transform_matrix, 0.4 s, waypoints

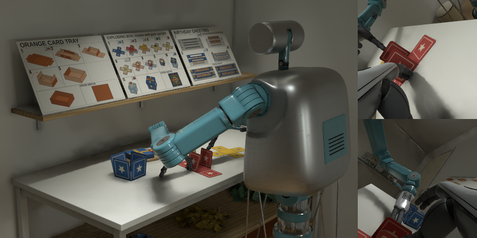R 451 -11 113, 4 69 -72, 21 70 68, 70, tips 15 4 124, 21 90 125, 4 89 125. L 474 137 5, 18 0 -98, 17 98 3, 96, tips 15 28 114, 21 -121 114, 4 -122 115. Base. Camera -897 1689 740, 64 -73 -24, -75 -66 1
right matrix: -0.977 0.207 0.040 0.451 0.177 0.701 0.690 -0.011 0.115 0.682 -0.722 0.113; gripper: 0.070; thumb: 0.015 0.004 0.124; index: 0.021 0.090 0.125; middle: 0.004 0.089 0.125
left matrix: -0.969 0.172 0.177 0.474 0.175 0.985 -0.001 0.137 -0.175 0.030 -0.984 0.005; gripper: 0.096; thumb: 0.015 0.028 0.114; index: 0.021 -0.121 0.114; middle: 0.004 -0.122 0.115
base: 0.000 0.000 0.000

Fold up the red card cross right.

right matrix: -0.966 0.257 0.035 0.457 0.172 0.530 0.831 0.006 0.195 0.808 -0.556 0.110; gripper: 0.071; middle: 0.004 0.090 0.125
left matrix: -0.971 0.159 0.177 0.475 0.166 0.986 0.023 0.141 -0.170 0.052 -0.984 0.000; thumb: 0.015 0.028 0.113; middle: 0.004 -0.122 0.116
